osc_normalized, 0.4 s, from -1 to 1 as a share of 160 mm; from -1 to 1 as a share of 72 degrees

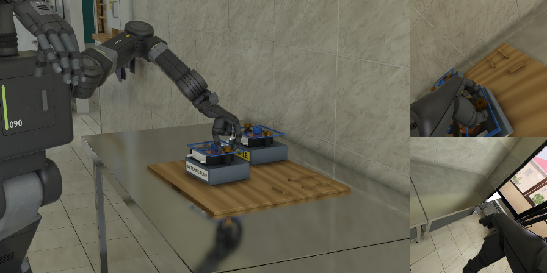R 461 -197 452, 0 0 -100, 100 0 0, 96, tips 15 -12 123, 21 106 124, 4 106 125, -13 107 122, -28 104 102. L 253 564 122, 0 -1 -100, -40 -92 0, 30, tips 15 -24 124, 23 -69 125, 7 -70 125, -10 -40 66, -21 -39 59. Camera 1436 -937 616, -63 74 -23, 77 64 -2

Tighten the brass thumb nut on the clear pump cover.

[0.015, 0.003, -0.005, 0.000, 0.000, 0.000, -1.00, 0.000, 0.000, 0.000, 0.000, 0.000, 0.000, 0.000, 0.000, 0.000, 0.000, 0.000, 0.000, 0.000, 0.000, 0.000, 0.011, -0.002, 0.001, 0.002, 0.005, 0.296, 0.37, 0.000, 0.000, 0.000, 0.000, 0.000, 0.000, 0.000, 0.000, 0.000, 0.000, 0.000, 0.000, 0.000, 0.000, 0.000]
